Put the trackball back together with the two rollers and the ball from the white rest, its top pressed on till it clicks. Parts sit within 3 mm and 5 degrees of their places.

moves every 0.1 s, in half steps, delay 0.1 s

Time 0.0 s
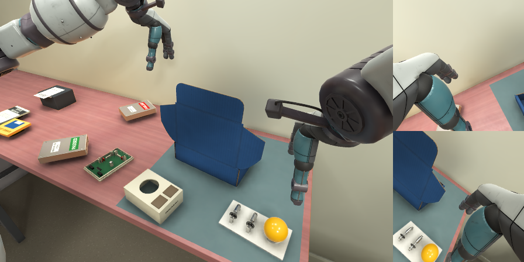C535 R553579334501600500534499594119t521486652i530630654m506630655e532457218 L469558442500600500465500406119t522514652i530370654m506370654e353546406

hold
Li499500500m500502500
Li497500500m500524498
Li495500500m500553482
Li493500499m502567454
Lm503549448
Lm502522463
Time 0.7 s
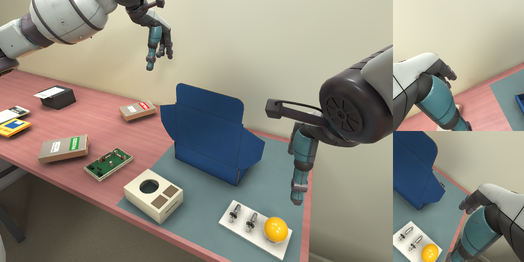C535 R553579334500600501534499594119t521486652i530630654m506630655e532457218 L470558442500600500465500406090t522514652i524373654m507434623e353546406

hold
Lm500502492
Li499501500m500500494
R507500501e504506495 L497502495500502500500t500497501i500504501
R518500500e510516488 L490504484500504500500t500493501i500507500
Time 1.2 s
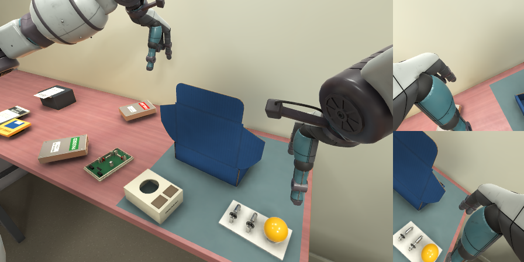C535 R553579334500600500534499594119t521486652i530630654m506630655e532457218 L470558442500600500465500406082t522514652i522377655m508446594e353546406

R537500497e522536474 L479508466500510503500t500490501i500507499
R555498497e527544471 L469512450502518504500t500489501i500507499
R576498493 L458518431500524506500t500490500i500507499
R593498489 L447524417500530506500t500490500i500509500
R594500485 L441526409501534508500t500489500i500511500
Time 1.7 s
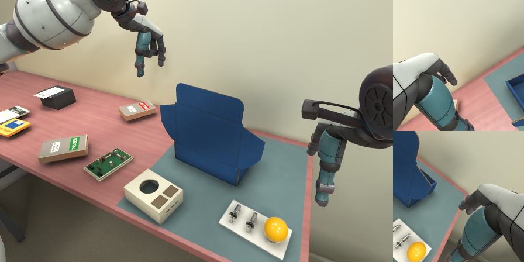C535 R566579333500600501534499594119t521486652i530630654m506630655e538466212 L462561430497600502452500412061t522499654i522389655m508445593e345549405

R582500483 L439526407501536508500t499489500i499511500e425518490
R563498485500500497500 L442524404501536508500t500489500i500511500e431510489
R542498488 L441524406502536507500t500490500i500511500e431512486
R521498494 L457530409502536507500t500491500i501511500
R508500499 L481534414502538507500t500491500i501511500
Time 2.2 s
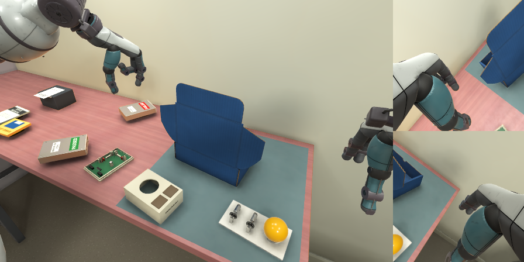C535 R583579329500600501533499594119t521486652i530630654m506630655e543479204 L446567406492599507427499432037t522483653i522406655m508445593e326554403

L514540421504538508500t500490500i501511500
R503502500 L542544428504538508500t500490500i501510500
L561548434505538507500t500490500i500505500
L571548437505540504500t500490500i500503500e561524505
L579548441505538504500t500492498i501510498m500500498e569520505
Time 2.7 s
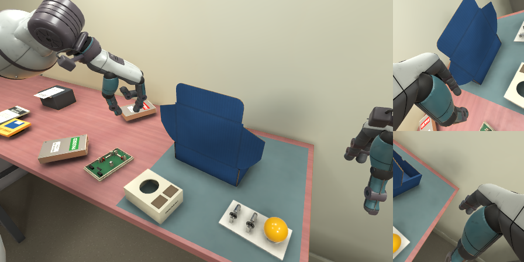C535 R583579329501600500534499594119t521486652i530630654m506630655e543480204 L454578387490598515409497460016t521469654i523420655m508445593e329560402

L585548446505538504500t500500499i500501500m501500500e578522503
L589550447506536502500t500499500e580522502
L589550450507536501500t501494499i501504499m500501500
L583542454507532501500t502481495i503518494m500501496
L572536461506528500500t500500501i500498500m499500500
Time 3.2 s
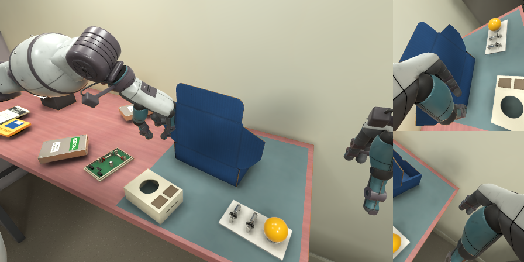C535 R583579329501600500534499594119t521486652i530630654m506630655e543480204 L476590374493597524400495491005t522461652i524426654m509446593e349565403

L556528471504522498500t499505502
L537520481501514498500
L519510490501508498500m500500501
hold
hold
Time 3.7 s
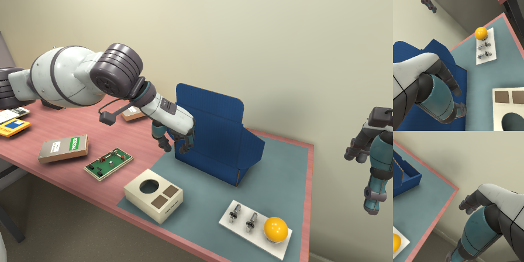C535 R583579329501600500534499594119t521486652i530630654m506630655e543480204 L487596368497596527400495506008t521462653i524422654m508446593e361568401

L500502500
L509506495500504500500
L520510488502508501500
L535518480503514500500
L550526471504520501500e543504492
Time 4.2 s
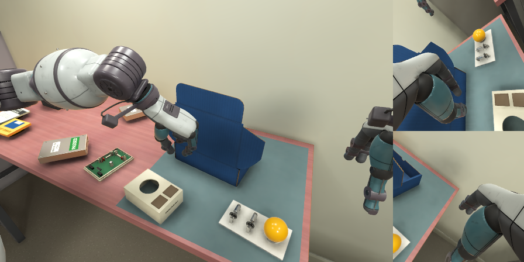C535 R583579329501600501534499594119t521486652i530630654m506630655e543480204 L489597366498596528401495510008t521462653i524421654m508446593e363569401

L567534460506526500500e560504488
L580536455506530500500
L585542451507534498500
L588542451507534498500
L585542451507534498500
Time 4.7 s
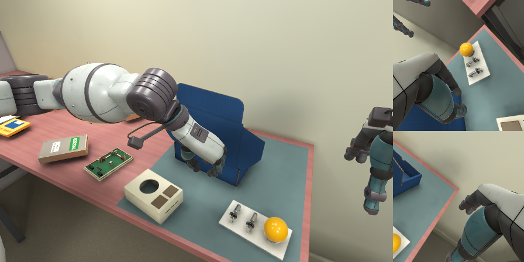C535 R583579329501600500534499594119t521486652i530630654m506630655e543479204 L508606356505594533406494534008t521462653i524421654m508446593e379571397

L582540452505532497500e570510473
L572540458505526497500e559510474
L558536468504520495500e549512476
L539530478503514497500
L523522488
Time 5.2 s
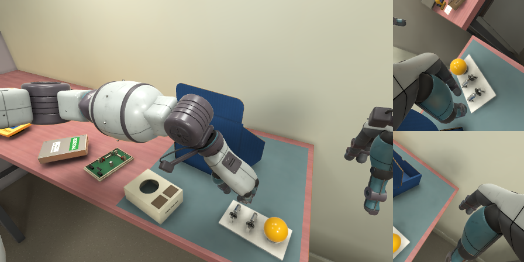C535 R583579329501600500534499594119t521486652i530630654m506630655e543479204 L527616345514593535416493554008t521462653i524421654m508446593e396574390

L511510493
hold
L500500500
hold
L500502500
L500508500
L500518500500502500500
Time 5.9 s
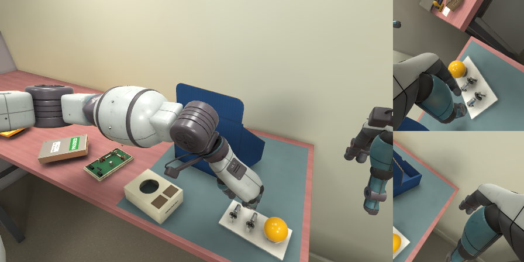C535 R583579329501600501534499594119t521486652i530630654m506630655e543480204 L529618344516592535417493556008t521462653i524421654m508446593e398575389

L500530500
L500538500
L500538500
L500532500
L500522500
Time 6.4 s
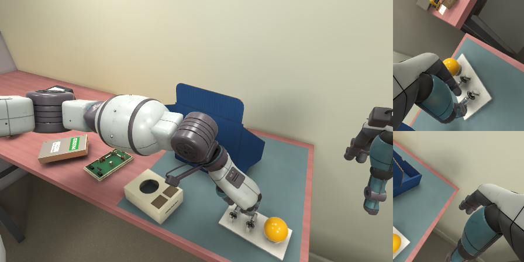C535 R583579329501600501534499594119t521486652i530630654m506630655e543480204 L530626344516592535418493557008t521462653i524421654m508446593e397579387

L500514500t500497500
L500508500t500494500i500503501
L500506500t500494500
Lt500495500i500504500
Lt500495500i501506500
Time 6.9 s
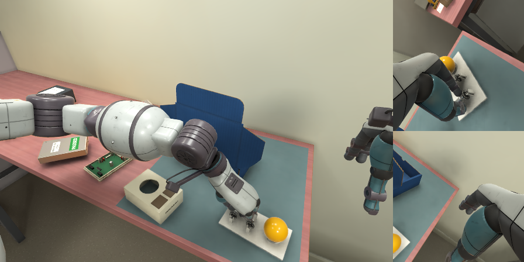C535 R583579329501600501534499594119t521486652i530630654m506630655e543480204 L529629344516592535418493557003t521458653i524423655m508446593e397582387

Lt500500499i501506500
Li501506500
L500500500t500495499i500503499m500500499
Lt501491498i501504498m500500496
Li500504498
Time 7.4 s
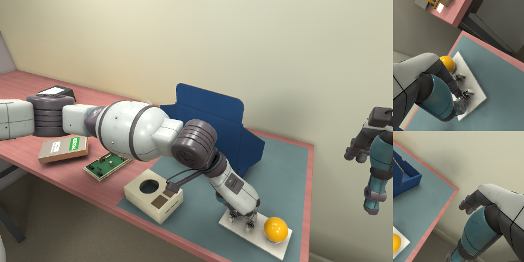C535 R583579329501600501534499594119t521486652i530630654m506630655e543480204 L530630343516592535418493557000t521458653i524428656m508446593e397582387

Li501506498m500500496
L500498500m500500496
L500488500m500500496
L499474502498498499500
L489456507498492499500m500500496e494476513
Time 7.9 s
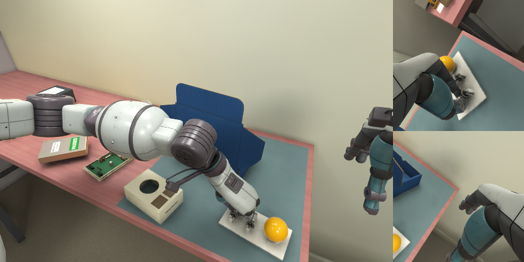C535 R583579329501600501534499594119t521486652i530630654m506630655e543480204 L529629344516592535418493557000t521455653i524427655m508445586e397581387

L476446513498486499500
L453444525498476499500
L434454536498466496500
L419470544498462496500
L415482546498462496500
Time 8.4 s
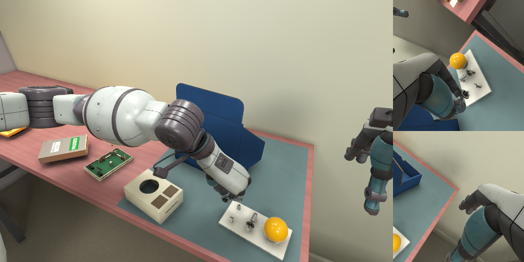C535 R583579329501600501534499594119t521486652i530630654m506630655e543480204 L520617349512593536409496542000t521455653i524427655m508445583e389578392

L413490547498462496500e423512517
L415494549500460497500e425510515
L415496549500460497500e426512511
L415498546500462497500e427516506
L413498547501462496500e426514504
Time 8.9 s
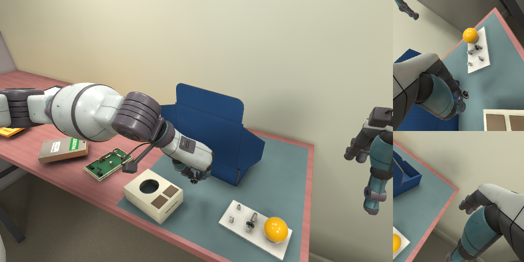C535 R583579329501600501534499594119t521486652i530630654m506630655e543480204 L498613361504593537400501509000t521455653i524427655m508445582e369581396

L414498550503462497500e431512502
L414500550503460497500e432512500
L416502550503460497500e434510497
L417502553503462497500e433508496
L417504553503462497500e434508494
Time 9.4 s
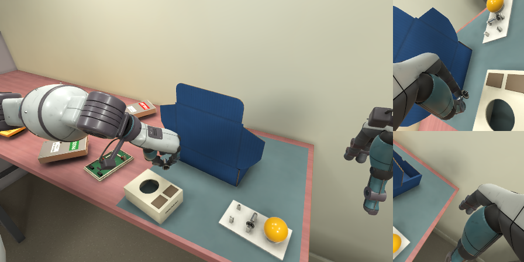C535 R583579329501600501534499594119t521486652i530630654m506630655e543480204 L476613374495593537403505475000t521455653i524427655m508445582e350585396

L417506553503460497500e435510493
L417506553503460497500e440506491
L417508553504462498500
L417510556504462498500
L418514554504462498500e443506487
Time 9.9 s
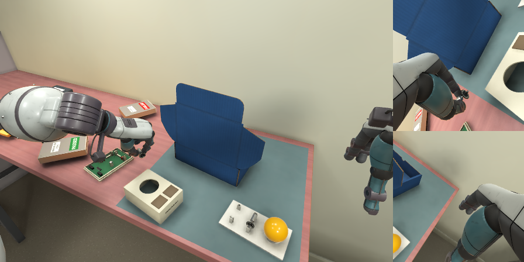C535 R583579329501600501534499594119t521486652i530630654m506630655e543480204 L454614388487593535418510444000t521455653i524427655m508445582e332587394

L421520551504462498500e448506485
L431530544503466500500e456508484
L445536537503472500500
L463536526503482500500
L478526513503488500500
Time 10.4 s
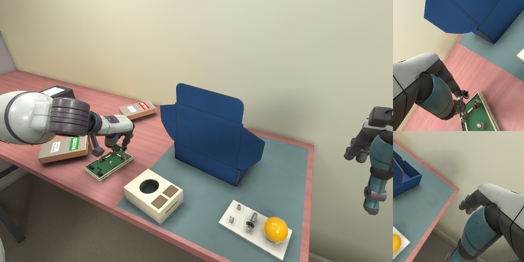C535 R583579329501600501534499594119t521486652i530630654m506630655e543480204 L435620400479592532439513422000t521454653i524428655m508445582e319589390

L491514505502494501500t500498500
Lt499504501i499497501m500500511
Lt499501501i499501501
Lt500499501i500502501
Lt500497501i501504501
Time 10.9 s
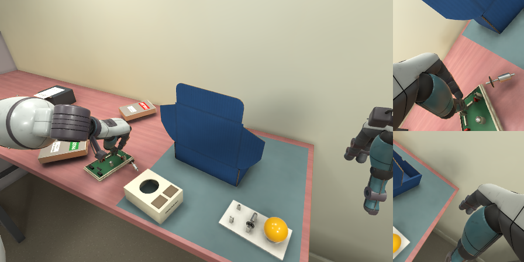C535 R583579329501600501534499594119t521486652i530630654m506630655e543480204 L432623402477592532443514419000t522452653i524430655m508446591e317591388

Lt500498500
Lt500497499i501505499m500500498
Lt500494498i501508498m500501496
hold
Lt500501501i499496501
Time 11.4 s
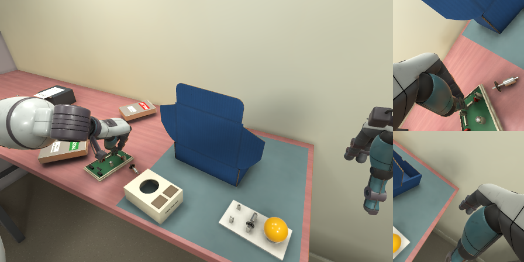C535 R583579329501600501534499594119t521486652i530630654m506630655e543480204 L432623402477592532443514419000t521450653i525434655m508446591e317591388

Lt499522504i497476504m500500501
Lt499537503i497449501m500499502
Lt501551499i498446497m500499503
Lt502538497i499464495
Lt501529495i500481495
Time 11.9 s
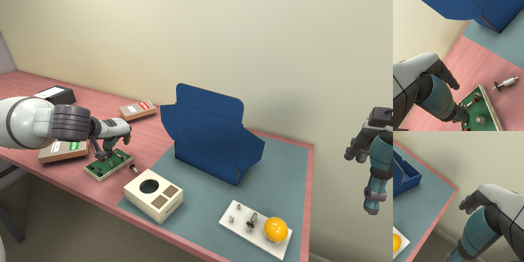C535 R583579329501600501534499594119t521486652i530630654m506630655e543480204 L432623402477592532443514419046t521484657i522391658m508446591e317591388

Li500489497
hold
hold
hold
Lt500501500
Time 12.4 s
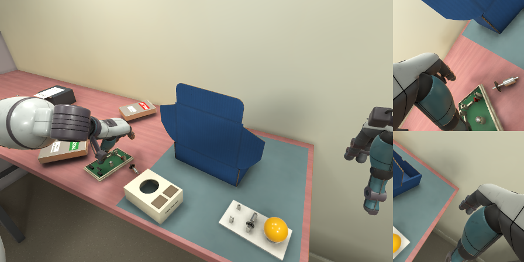C535 R583579329501600501534499594119t521486652i530630654m506630655e543480204 L432623402477592532443514419084t522513652i522372653m508445592e317591388

hold
Lt500497501
Lt500491501i499504501
L500498500t500488501i499507501
L500494500500502500500t500489500i500509501
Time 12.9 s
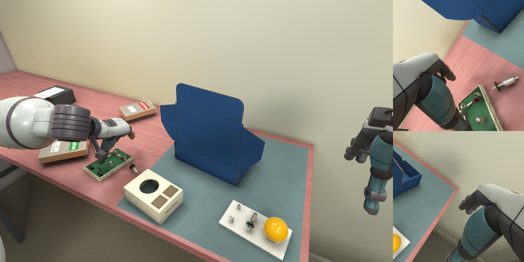C535 R583579329501600501534499594119t521486652i530630654m506630655e543480204 L432623402477592532443514419078t522508653i522374654m508445592e317591388

L501490498t500490500i500510501
L503488497499504502500t500490500i500510500
L504486498499504502500t500489500i500511500
L504482498497506500500t500490498i500511500
L505480497497506500500t501490491i500510495
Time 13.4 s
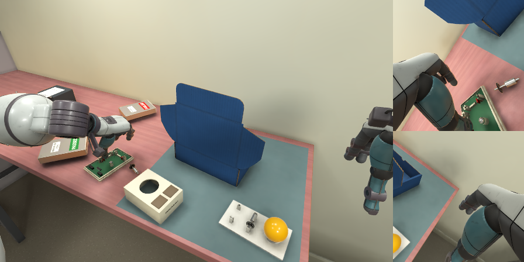C535 R583579329501600501534499594119t521486652i530630654m506630655e543480204 L432620402477592532441513420053t522491653i522390655m508445592e317590389

L508480494497508500500t502489483i501510489
L511482491499508502500t502491482i502510484e505486509
L513484487499510502500t501493488i503509485
L516486487496512502500t500493495i502509491
L518490484496512502500t500491499i502509497
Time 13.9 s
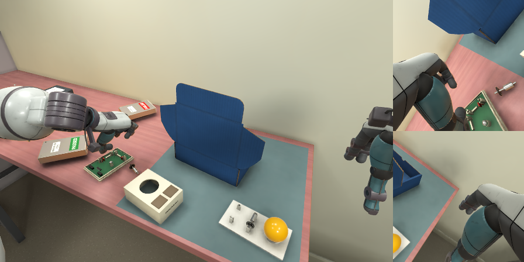C535 R583579329501600501534499594119t521486652i530630654m506630655e543479204 L435616399479592532434511425028t524476634i524408637m508445592e318587391

L521492481496512502500t500490500i501505500
L522496480496512502500t500494500i500505500
L524496481496514502500t500499500i500505500
L522500480496514502500
L522502480496514502500t501500500e513496506
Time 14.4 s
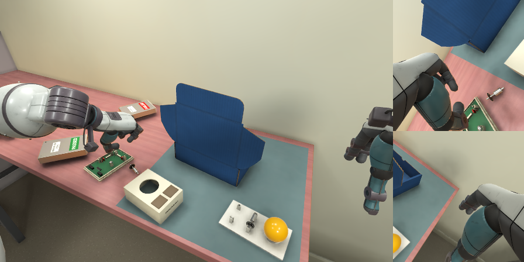C535 R583579329501600500534499594119t521486652i530630654m506630655e543479204 L441614394481593531426507433014t524466633i526418635m508445592e322586392

L521506478496512502500t500498500e513496506
L521506481496512502500t500500499
L520510483496512502500t500497498i501505498m500500499
L519514487497512503500t500499500i500501500m500500501
L515520489499512502500t500498500i500502499m500501500
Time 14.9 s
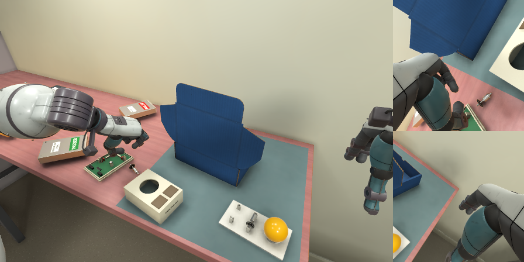C535 R583579329501600500534499594119t521486652i530630654m506630655e543479204 L446616389482594530419503442011t524465632i526421635m508445592e326586393

L512524492497510500500t500499501i500498501m500500501
L508526494497510500500
L505524497499508502500
L503520497499506502500
L501518498497504500500
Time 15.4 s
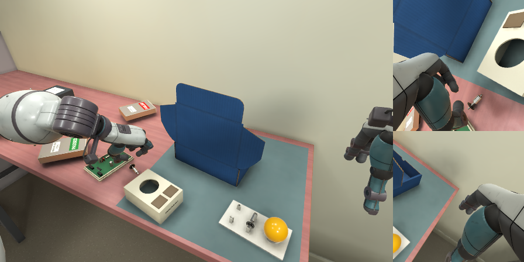C535 R583579329501600501534499594119t521486652i530630654m506630655e543480204 L448622387483594530414501449010t524464633i526420635m508446593e326588392

L501516498497504500500
L500514500499504502500
L500510500
L500506500500502500500
L501504498
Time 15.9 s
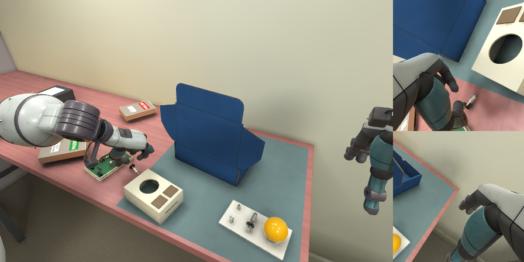C535 R583579329501600501534499594119t521486652i530630654m506630655e543480204 L449625387483594530413500451010t524464633i526420635m508446593e325590391

hold
hold
hold
L500508500
L500518500e496502499
L500532500e494506495
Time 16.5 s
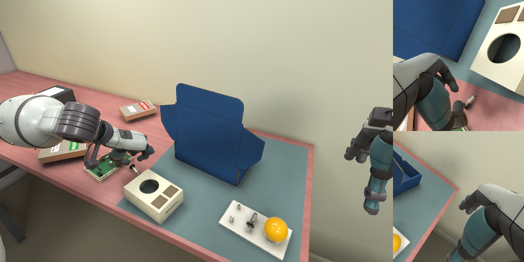C535 R583579329501600501534499594119t521486652i530630654m506630655e543480204 L449627387483594530412500452010t524464633i526420635m508446593e325590391

L499538502
L500538500
L500532500
L500522500
L500514500t500498500i500502500
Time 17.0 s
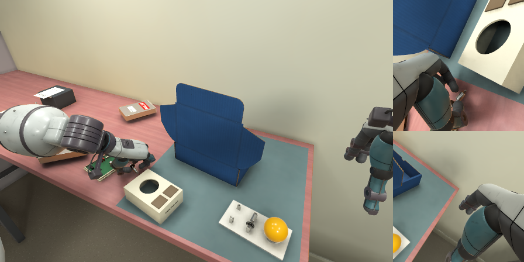C535 R583579329501600501534499594119t521486652i530630654m506630655e544479204 L449635387483594530413500452010t524464633i526420635m508446593e323593389

L500508500t500495500i500505500
hold
L500504500i501505500
Lt500498500i501505500
Lt500498500
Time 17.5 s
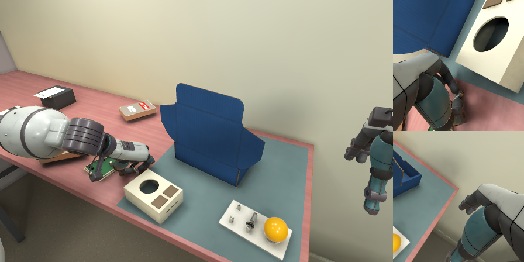C535 R583579329501600501534499594119t521486652i530630654m506630655e544479204 L449637387484594530413500452003t524459633i527425635m508446593e323594388

Lt500497500i500504501
Lt500501500i499500500
Lt500499499i500501499m500500498
Li500502498m500501496
Lt500497498i500503499
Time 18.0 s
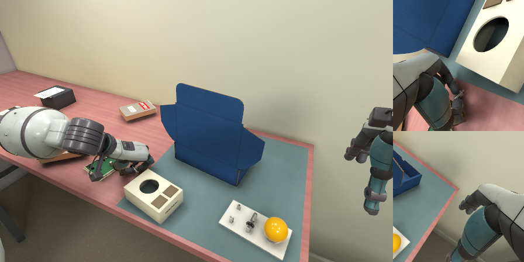C535 R583579329501600501534499594119t521486652i530630654m506630655e544479204 L449637387484594530413500452001t524458633i527428634m508445592e323594388

L498500499m500500496
L498494499t500498499m500500496
L500484500i500502500m500500496
L500470500t500499500i500501500m500500496
L501462498500502500500m500499498
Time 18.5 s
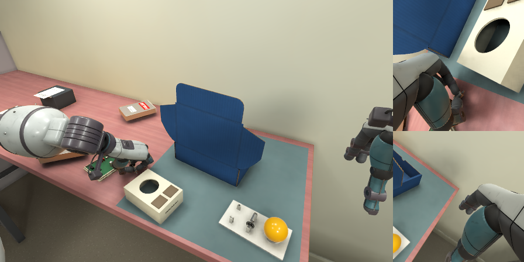C535 R583579329501600501534499594119t521486652i530630654m506630655e544479204 L449635387484594530413500452000t524457632i527429635m508446586e323594388

L500458500500506500500e500474516
L499458502500512500500i500502500m500500501e491468516
L497462503500522500500e477466512
L497470500498532499500e464464506
L493476502497538500500t501498500
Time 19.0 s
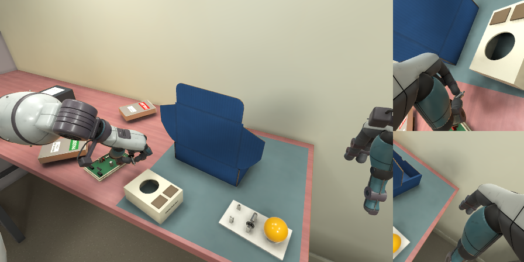C535 R583579329501600501534499594119t521486652i530630654m506630655e543480204 L449625387487594532407500462000t524458633i527429635m509446585e322587392

L495478503497540500500
L493480505497540500500
L493480505496540499500t501497499i501503499
L493482505496540499500m500500499
L492484506496540499500t501496498i501503498
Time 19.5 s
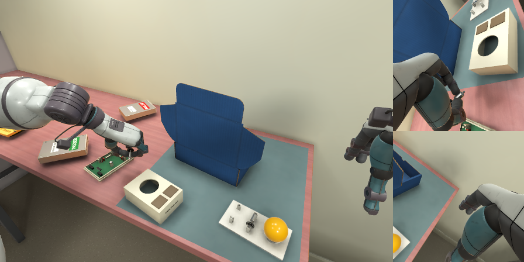C535 R583579329501600501534499594119t521486652i530630654m506630655e543480204 L448619388499595533400499497000t524457633i527429636m509446585e311578392

L489488507497540500500i500503498m500499498
L487490510497540500500t500496499e470462501
L488492511497540500500m500500498e477464502
L488494511497538500500e480470502
L488496511497538500500
